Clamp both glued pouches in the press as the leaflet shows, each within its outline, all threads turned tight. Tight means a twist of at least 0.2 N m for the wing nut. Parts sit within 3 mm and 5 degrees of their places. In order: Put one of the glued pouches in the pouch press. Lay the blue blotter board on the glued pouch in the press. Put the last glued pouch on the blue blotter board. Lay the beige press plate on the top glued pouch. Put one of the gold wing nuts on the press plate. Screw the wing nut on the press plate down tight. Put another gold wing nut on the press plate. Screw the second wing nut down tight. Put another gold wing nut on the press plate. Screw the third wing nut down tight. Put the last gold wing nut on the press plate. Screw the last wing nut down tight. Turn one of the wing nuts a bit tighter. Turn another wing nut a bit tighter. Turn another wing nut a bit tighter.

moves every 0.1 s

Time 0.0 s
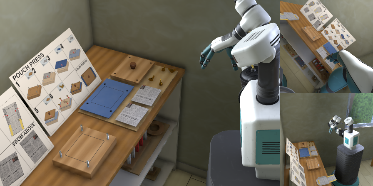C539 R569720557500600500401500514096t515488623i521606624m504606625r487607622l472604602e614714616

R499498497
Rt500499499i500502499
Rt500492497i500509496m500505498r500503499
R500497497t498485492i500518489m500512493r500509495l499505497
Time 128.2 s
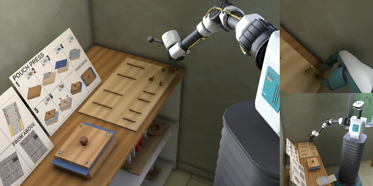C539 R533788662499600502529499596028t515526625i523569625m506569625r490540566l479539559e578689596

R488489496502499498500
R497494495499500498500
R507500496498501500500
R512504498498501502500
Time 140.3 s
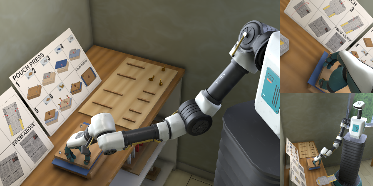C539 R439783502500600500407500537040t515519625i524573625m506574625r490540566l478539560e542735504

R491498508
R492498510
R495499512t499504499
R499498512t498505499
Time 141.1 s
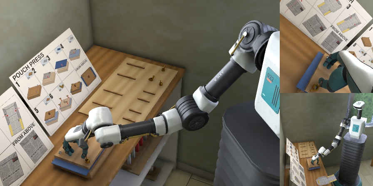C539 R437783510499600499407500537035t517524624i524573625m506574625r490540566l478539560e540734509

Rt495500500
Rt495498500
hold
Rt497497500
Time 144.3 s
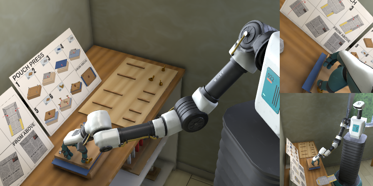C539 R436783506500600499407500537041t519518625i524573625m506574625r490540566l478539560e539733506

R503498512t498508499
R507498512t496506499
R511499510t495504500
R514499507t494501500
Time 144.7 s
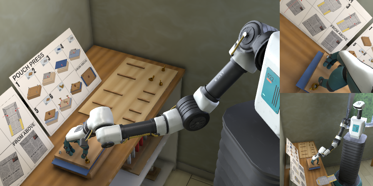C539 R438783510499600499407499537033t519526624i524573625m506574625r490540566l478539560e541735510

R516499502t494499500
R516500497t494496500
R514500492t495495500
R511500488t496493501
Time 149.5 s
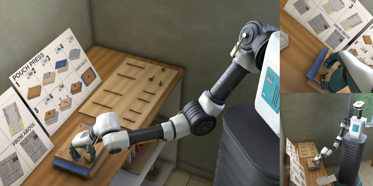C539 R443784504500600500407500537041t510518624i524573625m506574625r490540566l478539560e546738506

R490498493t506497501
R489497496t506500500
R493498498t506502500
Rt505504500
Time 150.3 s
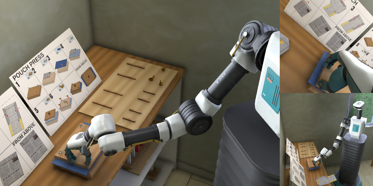C539 R440784502500600500407500537041t516518624i524573625m506574625r490540566l478539560e542735505

hold
Rt501506499
hold
Rt500506500
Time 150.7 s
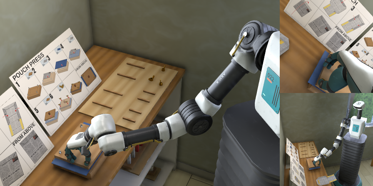C539 R440784502500600500407500537039t517520624i524573625m506574625r490540566l478539560e542735505

hold
hold
Rt500505499
Rt499505499
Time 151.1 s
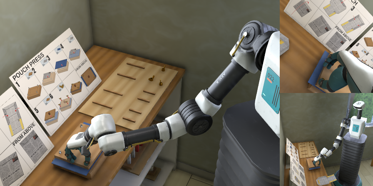C539 R440784502500600500407500537038t516521625i524573625m506574625r490540566l478539560e542735505

R501493500t499502500i500496500m500495500
R501484500t499501500
R501475506501501501500i500499500m500499500
R502470516501502502500t500510498i499498500m500498499r500500499l501500499
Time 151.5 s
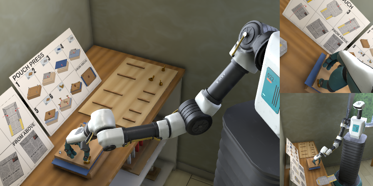C539 R439777504498600500408498538033t515522624i524570625m506570625r490540566l478539560e543735505

R505472529501503504500t501517496i499494499m500494498r500500497l501500497
R508478542501503506500t500501500i500498500m500499500r500501500l501500500
R511485550501502506500t500502500i500498500m500498500r500501500
R514489551501500504500t499492502i501502501m500502501r500500502l500500502
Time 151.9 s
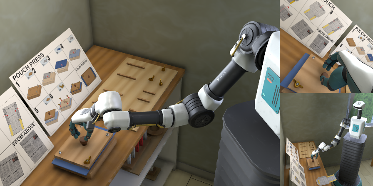C539 R442769522491600502409491541022t516530623i523567625m507567625r490541565l479540559e547739517

R517493550
R520498550501498500500
R521502550
R521505550
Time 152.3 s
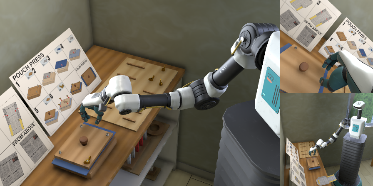C539 R450769544490599503408490539028t515525624i524568626m507568625r490540566l479539560e555739540

R521506548501501499500
R521507548501502500500
R521506549501503501500
R521506549502503501500
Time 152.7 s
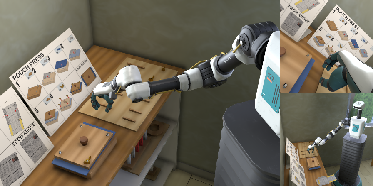C539 R458773565490599504410489541028t515525624i524568626m507568625r490540566l479539560e565732561

R521505549
R521505550501501501500
R521505550500501500500
R522506550499500499500
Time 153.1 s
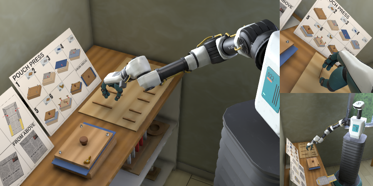C539 R466776586490599505410489542028t515525624i524568626m507568625r490540566l479539560e572717580

R523506549498500498500
R523507549497500497500
R523507548497500496500
R523507547498501496500
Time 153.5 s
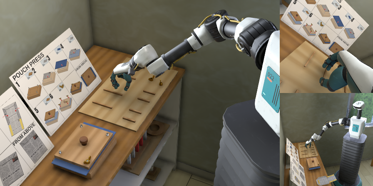C539 R476780606494600501410495542028t515525624i524568626m507568625r490540566l479539560e574698592

R524506547498502496500
R525506548499503496500
R527506546500503497500
R529507544500504498500
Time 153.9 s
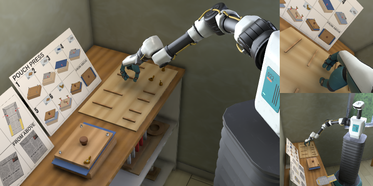C539 R486784627499600499411500546028t515525624i524568626m507568625r490540566l479539560e573692594

R530507542500505499500
R531507539501505499500
R529506532501504500500
R524505523501503500500
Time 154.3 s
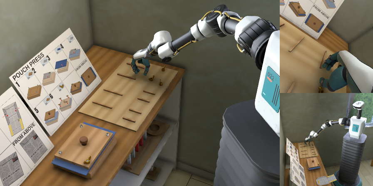C539 R497788643499600499414500552028t515525624i524568626m507568625r490540566l479539560e575694594

R516502513501502500500
R507499504
hold
hold
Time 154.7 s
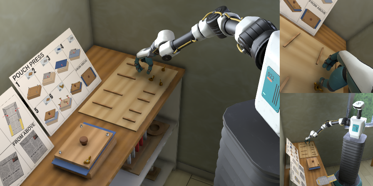C539 R500789647499600499415500552028t515525624i524568626m507568625r490540566l479539560e575695593

R501497496
B503500495
B512499482
B523498464
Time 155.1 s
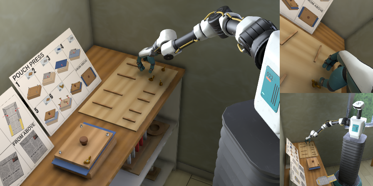C539 R504789650499600500417500555028t515525624i524568626m507568625r490540566l479539560e576695593

B533496449
B539495441
B540495439
B535496445
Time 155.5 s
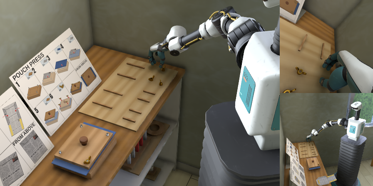C539 R517789661500600500427500569028t515525624i524568626m507568625r490540566l479539560e580695594

B526497458
B514499477
hold
hold
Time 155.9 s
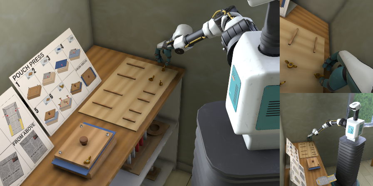C539 R524789665499600500432500573028t515525624i524568626m507568625r490540566l479539560e583695594

hold
hold
hold
hold
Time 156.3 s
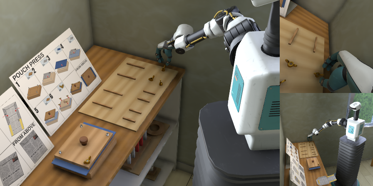C539 R524789665499600500431500573028t515525624i524568626m507568625r490540566l479539560e583695594

hold
hold
hold
hold
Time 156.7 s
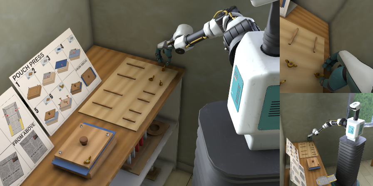C539 R524789665499600500432500573028t515525624i524568626m507568625r490540566l479539560e583695594

R499505495
R499513494
R499517494
R499515496501500499500
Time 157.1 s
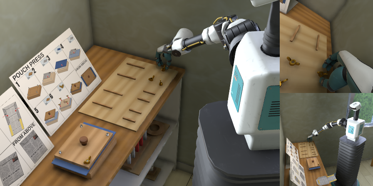C539 R524795664499600500432500573028t515525624i524568626m507568625r490540566l479539560e582702591

R499512496
R500508496
hold
R500498497
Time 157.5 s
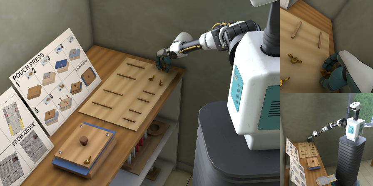C539 R524799664500600500432500573028t515525624i524568626m507568625r490540566l479539560e579708588

hold
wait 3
Rt500505500i500494500m500495500
hold
Rt500505500i499494500m500495500
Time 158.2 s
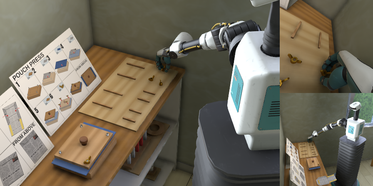C539 R524799664500600500432500573019t515529624i524563626m506563625r490540566l479539560e579708588

Rt500504500i499494500m500495500
Rt500504500i500494500m500495500
Rt500504500i500494500m500495500
Rt500504500i500494500m500495500
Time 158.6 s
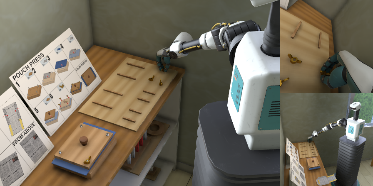C539 R524798664500600500432500573010t515533625i524556626m507558626r490540566l479539560e579708588

Rt500501500i500494500m500499500
Rt500506498i499497498m500498498r500500499l500500499
Rt501511496i499496497m499496497r500500497l500500497
hold
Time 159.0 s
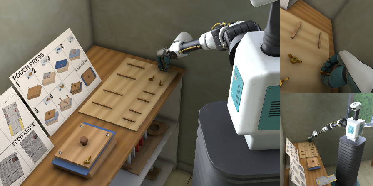C539 R524799664500600500432500573007t515534624i524555625m506558625r490540564l479540558e579708588

Rt501509497r500500497l501500497
Rt501507498r500500497
Rr500500497l501501498
hold
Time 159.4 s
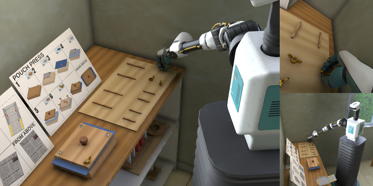C539 R524799664500600500432500573007t515535624i524555625m506558625r490540561l479540555e579708588

Rr500500497l500500498
hold
Rt501508498r500501497l500500498
R500496497
R500490497
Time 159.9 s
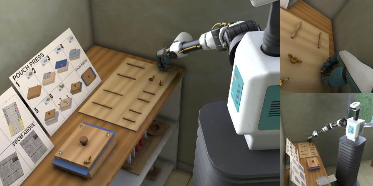C539 R524798664500600500432500573007t515534624i524555625m506558625r490541558l479540552e579708588

R500482497r500501499l500501499
R499472497
R495467493
R483470481498500500500i498495498r499501499l500501499
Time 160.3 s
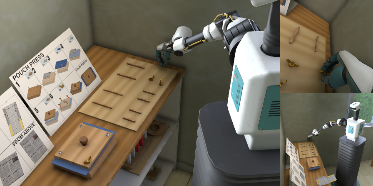C539 R523789664500600501431500573007t515535624i524555625m506558625r490541557l478541552e583696593

R471478468496501500500t501509497
R462486460t501511497i498494498m500495498r500502499
R460491458498502500500t501512496m500494498
R459491458500502501500r500501500
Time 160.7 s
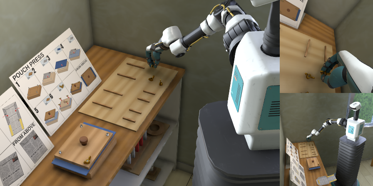C539 R509784650501600497432503574007t515535624i523555625m506558625r490543556l478542551e581688596

R460489459501503502500
R461488459502503503500
R460488459503503503500
R460488459503503501500
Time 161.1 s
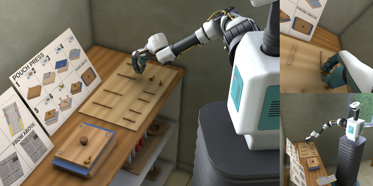C539 R492780633497600500436498577007t515535624i523555625m506558625r490543556l478542551e581698593

R460489458502503499500
R461490456501501496500
R462491455499499495500
R463490455498498495500
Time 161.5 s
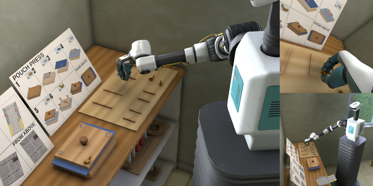C539 R476776616501600502437499578007t515535624i523555625m506558625r490543556l478542551e571719580

R463489456498497495500
R463487457499498496500
R463486458501500498500
R463489458504504501500
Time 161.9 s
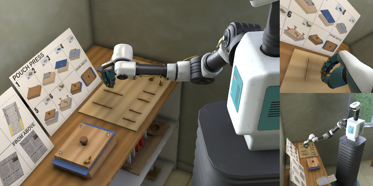C539 R461771598506600500436504577007t515535624i523555625m506558625r490543556l478542551e553732562

R463494458506507503500
R467502455505505504500
R470508452503502504500
R476511451500499503500
